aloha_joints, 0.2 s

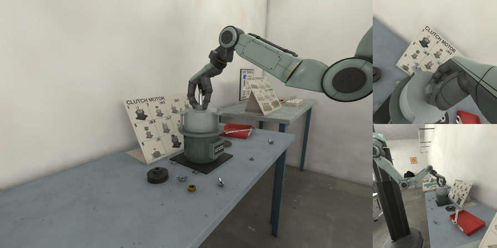R joints -75 24 98 -1 -84 2, 235 617 240, 0 1 -100, 30 95 1, 27, tips 24 32 149, 31 78 150, 9 79 149, -13 52 67. Torso joints 705. Base. Camera -434 366 337, 88 42 -24, 42 -91 -4
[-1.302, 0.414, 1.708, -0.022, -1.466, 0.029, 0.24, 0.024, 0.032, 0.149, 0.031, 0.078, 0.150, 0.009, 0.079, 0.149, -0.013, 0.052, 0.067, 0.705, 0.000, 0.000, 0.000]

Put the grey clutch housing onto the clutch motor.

[-1.329, 0.412, 1.717, -0.097, -1.479, 0.134, 0.11, 0.024, 0.070, 0.134, 0.027, 0.058, 0.143, 0.008, 0.061, 0.141, -0.013, 0.052, 0.068, 0.705, 0.000, 0.000, 0.001]
